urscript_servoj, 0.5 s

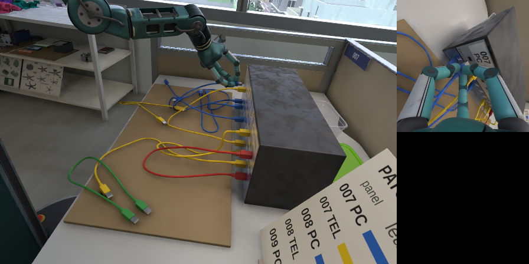R joints 12 17 76 21 -58 71, 610 -138 121, 52 -50 -69, -34 -86 37, 8, tips 0 -15 151, 6 3 148, -13 7 151. Torso joints 762. Base. Camera 35 -687 442, 52 64 -57, 81 -59 7
servoj([0.2134, 0.2903, 1.3264, 0.3615, -1.0078, 1.2447])
rq_move(241)
set_thumb([0.000, -0.015, 0.151])
set_index([0.006, 0.003, 0.148])
set_middle([-0.013, 0.007, 0.151])
set_torso([0.762])
set_base([0.000, 0.000, 0.0000])

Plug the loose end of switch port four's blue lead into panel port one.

servoj([0.2357, 0.3406, 1.2818, 0.3995, -1.0683, 1.2476])
rq_move(255)
set_thumb([-0.001, -0.006, 0.146])
set_index([0.006, 0.004, 0.149])
set_middle([-0.005, -0.004, 0.145])
set_base([0.000, 0.000, -0.0004])
